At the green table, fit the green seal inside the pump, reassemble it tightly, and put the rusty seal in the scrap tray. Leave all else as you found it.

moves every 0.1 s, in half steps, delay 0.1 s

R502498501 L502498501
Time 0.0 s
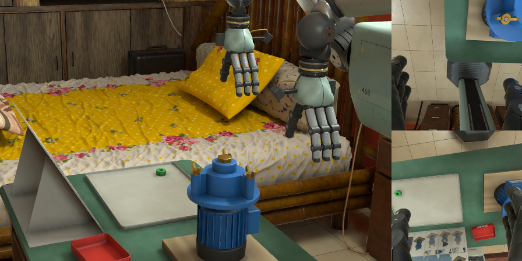C518 R534598669500600500537500407126t500425645i523574647m500574647r477574647e565516738 L566608579501600500464501593126t500576645i523426647m500426647r477426647e631522543

B500505500
B499517500
B498533500
B498546500
B497552501
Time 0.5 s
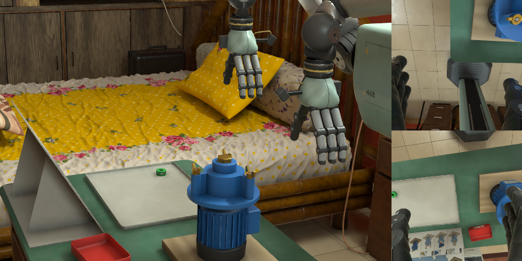C518 R537598662501600499536499407126t500425645i523574647m500574647r477574647e568516731 L569607571501600499464501593126t500576645i523426647m500426647r477426647e634522536

B497554501
B497548500
B498536500
B499520500
hold
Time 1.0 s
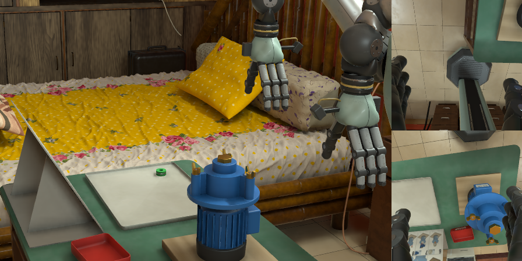C518 R548598636500600500537500407126t500425645i523574647m500574647r477574647e578516708 L581608546501600500464500593126t500576645i523426647m500426647r477426647e645522513

hold
hold
hold
hold
R506498494
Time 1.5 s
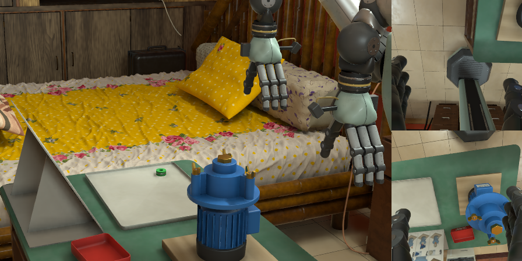C518 R548598638501600500537499407126t500425645i523574647m500574647r477574647e579516707 L580608548501600500464501593126t500576645i523426647m500426647r477426647e645522511

hold
hold
hold
hold
R502482497500494500500t500503500i500497500m500497500r500497500
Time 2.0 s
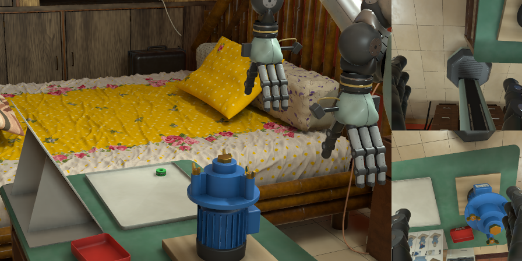C518 R548598637501600500537500407126t500425645i523574647m500574647r477574647e579516706 L580608547501600500464501593126t500576645i523426647m500426647r477426647e646522511

R502468492500486500500t500506500i500494500m500494500r500494500 L504498498
R501478487500474500500t500509500i500491500m500491500r500491500 L505498496
R500500484500464500500t500510500i500490500m500490500r500490500 L506500494
R498518483500460500500t500510500i500489500m500489500r500489500 L504500493
R497530482500458500500t500508500i500489500m500489500r500489500 L504498493
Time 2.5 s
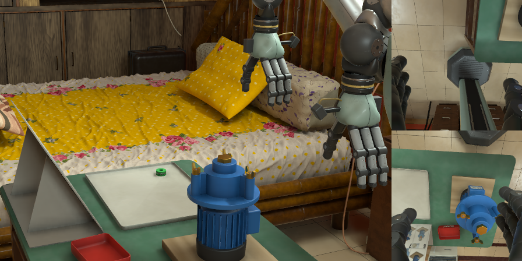C518 R548595634501600500556499417110t500435646i523562647m500562647r477562647e580514703 L581608546501600500464501593126t500576645i523426647m500426647r477426647e646522511

R498546476500446500500t500506499i500489499m500489499r500489499 L505498491
R498554467499432502500t500506499i500489499m500489499r500489499e463522472 L507498492
R495558456499420502500t500506500i500489500m500489500r500489500e462520457 L508498491
R493552445500412500500t500508499i500489500m500489500r500489500e471510442 L506498490
R489534431500408500500t500509499i500489500m500489500r500489500e483502426 L506500490
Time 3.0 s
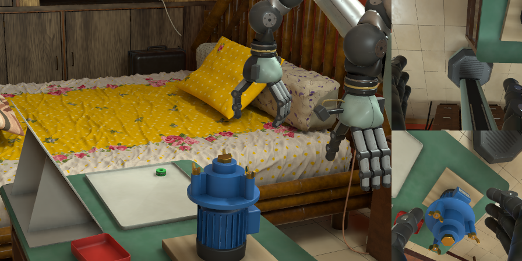C518 R546609624501600500594500465085t500444645i523546646m500546646r477546646e573518696 L582608543501600500464501593126t500576645i523426647m500426647r477426647e648522509

R488516421499410502500t500510500i500489500m500489500r500489500e494496418 L506500490
R489506415499408502500t500510500i500495500m500495500r500495500e503494411 L508498491
R487500414499408502500t500510500i500495500m500495500r500495500e509494408 L507498492
R487498419500414500500t500510500e506502413 L506498494
R489496427500422500500t500506500i500499500m500499500r500499500e499512426 L502498497
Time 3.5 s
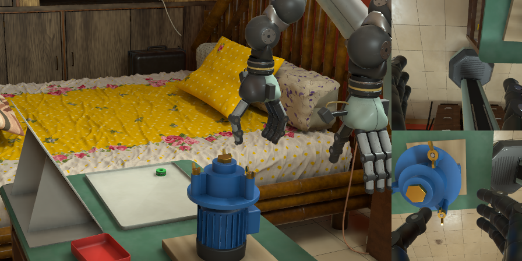C518 R542612602500600501588500548060t500457645i523535646m500535646r477535646e572517673 L583608541501600500464500593126t500576645i523426647m500426647r477426647e650523508

R491498444497440501500t500509499i500494499m500494499r500494499 L501498498
R493500464497458501500t500501500i500499500m500499500r500499500
R497498485499478502500t500503500 L502498504
hold
Rt500502500
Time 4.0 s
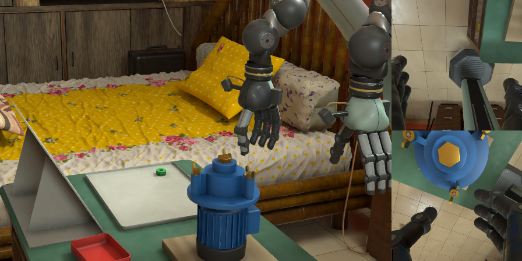C518 R540613591500600500561500580051t500464645i523532646m500532646r477532646e573518659 L583608540501600500464500593126t500576645i523426647m500426647r477426647e650523508

hold
hold
hold
R503498502 L502498504
L504496505
R502496504
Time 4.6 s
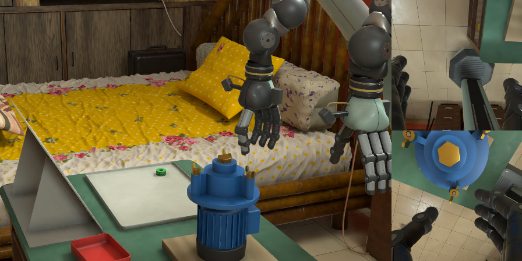C518 R541612590500600500561500579050t500465645i523532646m500532646r477532646e573518660 L583608540501600500464500593126t500576645i523426647m500426647r477426647e650523508

hold
hold
hold
R511508513
R523518525
R534528533500498500500
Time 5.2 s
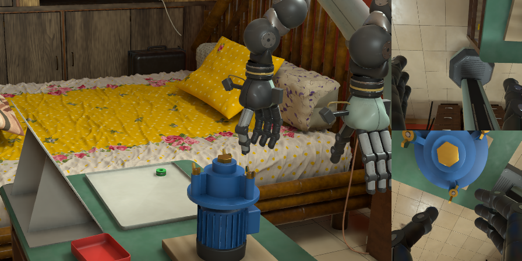C518 R541613591500600500561500579050t500465645i523532646m500532646r477532646e573518661 L583608540501600500464500593126t500576645i523426647m500426647r477426647e650523508

R538532538
R530536531498498499500
R520538521
R512536511
R503530506
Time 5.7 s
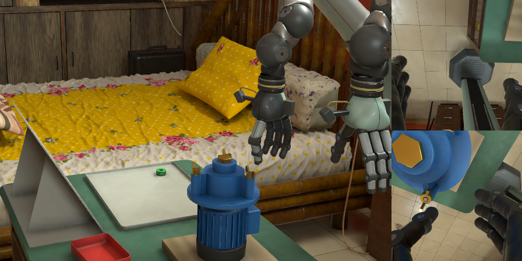C518 R549622599500600499560501580050t500465645i523532646m500532646r477532646e569520668 L584607540501600500464500593126t500576645i523426647m500426647r477426647e650523508

R497518510
R490506517
R482498520
R476496514500500500500e485516505
R469498501e483520493
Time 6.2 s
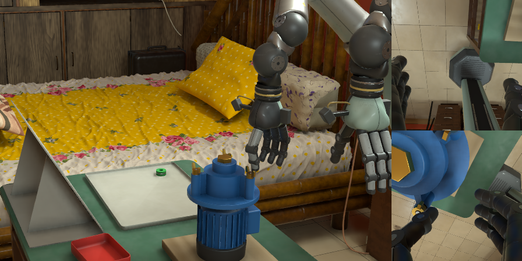C518 R547626602500600500560500580050t500465645i523532646m500532646r477532646e567522670 L584608540501600500464500593126t500576645i523426647m500426647r477426647e650523508

R466500487
R474500473502500501500
R488498461
R512498459t500497501
R532498465t500496501
